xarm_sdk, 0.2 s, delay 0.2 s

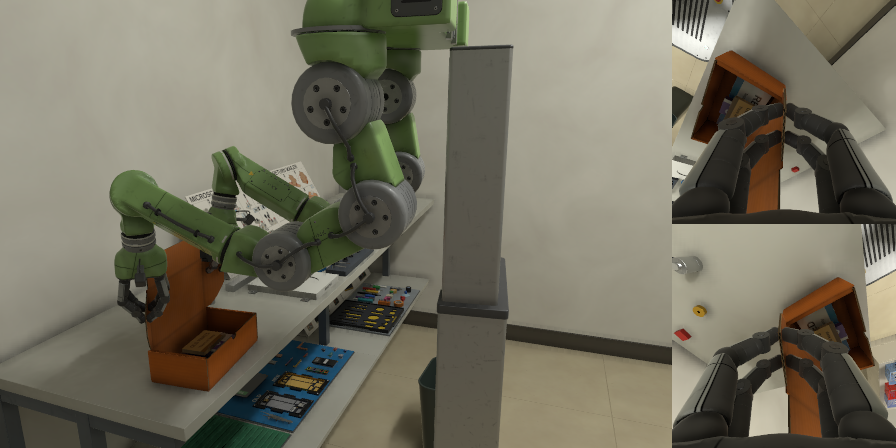R 501 -136 173, 15 17 -97, -84 54 -3, 0, tips 19 -9 146, 18 4 145, -18 7 146, -18 -6 146. L 504 135 174, 15 -18 -97, 84 54 3, 0, tips 18 6 147, 18 -6 146, -18 -8 147, -18 5 145. Base. Camera -131 961 596, 27 -93 -25, -96 -27 -2
right.set_servo_cartesian([501.2, -135.6, 173.2, -178.0, 12.9, -122.1])
right.set_gripper_position(0)
right.move_thumb(18.6, -9.4, 145.9)
right.move_index(18.4, 3.7, 144.6)
right.move_middle(-18.4, 7.2, 146.2)
right.move_ring(-18.4, -5.9, 145.8)
left.set_servo_cartesian([503.9, 135.1, 173.6, 178.2, 13.3, 122.4])
left.set_gripper_position(0)
left.move_thumb(18.2, 6.2, 146.7)
left.move_index(18.4, -6.5, 145.8)
left.move_middle(-18.4, -7.6, 146.6)
left.move_ring(-18.4, 5.3, 145.5)
base.move(0.0, 0.0, 0.0)

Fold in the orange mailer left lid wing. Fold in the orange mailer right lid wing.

right.set_servo_cartesian([482.4, -122.2, 170.4, -176.7, 17.1, -148.6])
right.move_thumb(18.8, 14.1, 132.1)
right.move_index(18.4, -23.4, 126.5)
right.move_middle(-18.4, -25.5, 124.3)
right.move_ring(-18.4, 24.2, 125.7)
left.set_servo_cartesian([485.3, 122.9, 170.0, 176.7, 17.4, 148.0])
left.move_thumb(18.2, -19.6, 131.4)
left.move_index(18.4, 24.2, 126.2)
left.move_middle(-18.4, 26.3, 124.3)
left.move_ring(-18.4, -24.3, 126.0)
base.move(-0.1, -0.1, 0.0)
